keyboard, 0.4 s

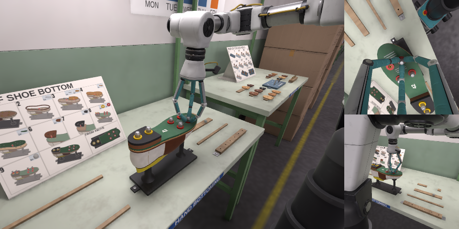R 72 294 556, 0 100 0, -24 0 -97, 11, tips 0 -12 199, 11 6 200, -10 6 200. Base. Camera 482, 2 45 89, 100 -5 0

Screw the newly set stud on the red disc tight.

> a1 e3 z6 thumb 0 -13 3 index 15 9 5 middle -15 8 5
